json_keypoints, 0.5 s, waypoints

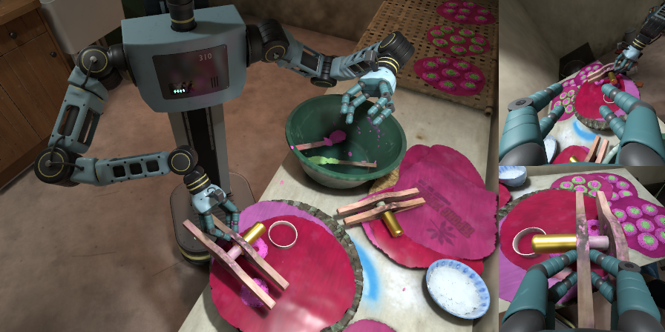R 493 -10 169, 66 31 -69, 48 -88 6, 10, tips 19 -11 130, 19 15 131, -19 16 131, -19 -11 130. L 408 353 405, 63 -72 -30, -76 -47 -45, 53, tips 19 35 131, 19 -34 131, -19 -34 131, -19 35 131. Camera 879 -62 917, -60 18 -78, 29 96 -1
{"right": {"points": [413.9, -47.7, 251.0, 485.4, 3.1, 167.7, 499.9, -23.5, 169.4], "thumb": [18.5, -11.3, 129.6], "index": [18.6, 15.1, 130.7], "middle": [-18.6, 15.6, 130.8], "ring": [-18.6, -10.9, 130.1]}, "left": {"points": [332.5, 439.6, 440.9, 380.0, 335.9, 388.7, 435.5, 370.6, 421.8], "thumb": [18.6, 35.2, 130.9], "index": [18.6, -34.4, 131.3], "middle": [-18.6, -34.4, 131.3], "ring": [-18.6, 34.9, 131.2]}}

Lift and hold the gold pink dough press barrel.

{"right": {"points": [420.7, -28.5, 274.7, 489.7, 33.0, 197.5, 503.8, 19.6, 202.1], "thumb": [18.5, 24.6, 102.7], "index": [18.6, -35.6, 79.8], "middle": [-18.6, -34.9, 81.0], "ring": [-18.6, 36.0, 81.1]}, "left": {"points": [378.5, 402.8, 440.6, 414.6, 309.0, 365.4, 473.7, 329.8, 403.7], "thumb": [18.6, 34.6, 131.3], "index": [18.6, -35.4, 130.5], "middle": [-18.6, -35.4, 130.5], "ring": [-18.6, 35.4, 130.5]}}
